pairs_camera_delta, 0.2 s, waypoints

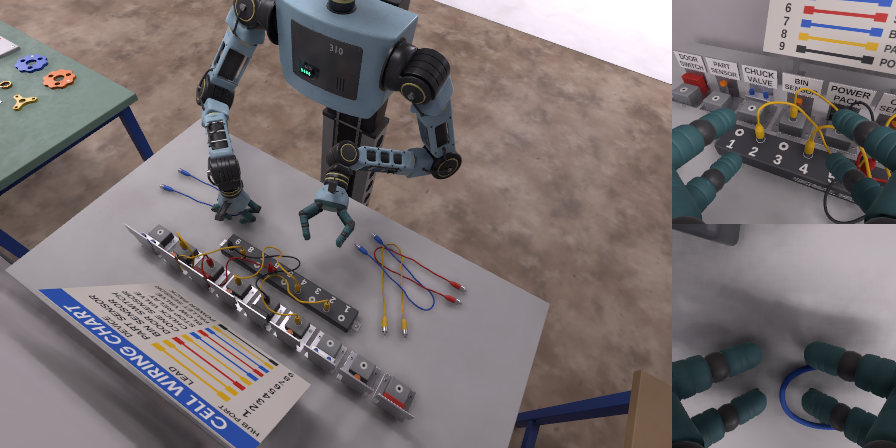R -298 -20 1103, -7 54 84, -96 -27 10, 24, tips 19 -20 109, 19 20 109, -19 20 109, -19 -20 109. L -32 38 863, -22 95 -22, -98 -21 6, 64, tips 19 40 123, 19 -40 123, -19 -40 124, -19 40 124. Base. Camera 930, 6 -54 -84

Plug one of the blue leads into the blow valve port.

R: position x=-87 y=-55 z=-31 rotation rx=+2.0 ry=-13.5 rz=-24.9 grip=+1 thumb thumb_x=+0 thumb_y=+0 thumb_z=+0 index index_x=+0 index_y=+1 index_z=+0 middle middle_x=+0 middle_y=+1 middle_z=+0 ring ring_x=+0 ring_y=-1 ring_z=+0 | L: position x=+0 y=-1 z=+0 rotation rx=+0.1 ry=+0.4 rz=+0.4 grip=-1 thumb thumb_x=+0 thumb_y=+0 thumb_z=+0 index index_x=+0 index_y=+0 index_z=+0 middle middle_x=+0 middle_y=+0 middle_z=+0 ring ring_x=+0 ring_y=+0 ring_z=+0 | base forward=+0 left=+0 turn_left=+0.0
